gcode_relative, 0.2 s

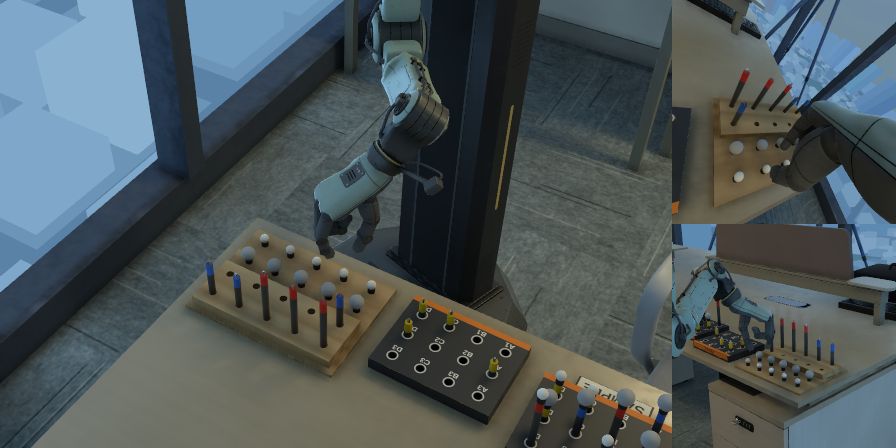R 403 223 92, 3 -2 -100, 92 -38 3, 16, tips 19 31 149, 20 81 150, 8 51 89, -13 48 80. Camera 1146 1079 1204, -47 -56 -68, -76 64 0

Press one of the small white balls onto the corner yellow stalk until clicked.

G91 G1 X8.9 Y-34.2 Z-10.8 A-0.3 B-1.0 C0.1 S16.2
